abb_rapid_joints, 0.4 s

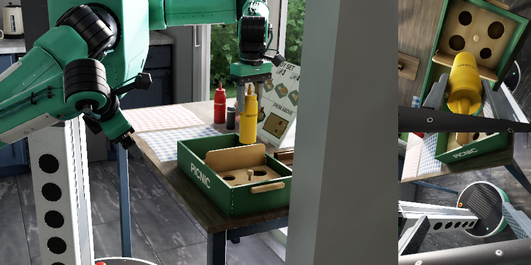R joints -47 44 71 125 124 -109 -24, 219 -467 292, 10 74 -66, 62 -57 -54, 110. L joints 94 6 -94 98 94 -87 41, 479 -99 255, -1 2 -100, -78 -63 -1, 47. Torso joints 702. Base. Camera 477 -1405 630, -10 94 -33, 99 11 1
T_ROB_R: MoveAbsJ [-47.2,43.7,71.2,125.2,124.1,-109.5,-24.4], vmax, fine, tool0;
T_ROB_R: g_MoveTo 110.0;
T_ROB_L: MoveAbsJ [93.9,5.6,-93.7,97.7,93.7,-87.2,40.9], vmax, fine, tool0;
T_ROB_L: g_MoveTo 46.8;
Set_torso [702.3];
Set_base [0.0,0.0,0.0];

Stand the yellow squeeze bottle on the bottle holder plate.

T_ROB_R: MoveAbsJ [-47.2,43.4,70.7,125.3,123.6,-109.3,-24.8], vmax, fine, tool0;
T_ROB_L: MoveAbsJ [91.3,-7.0,-94.2,85.5,91.8,-86.1,33.5], vmax, fine, tool0;
T_ROB_L: g_MoveTo 36.9;
Set_torso [706.2];
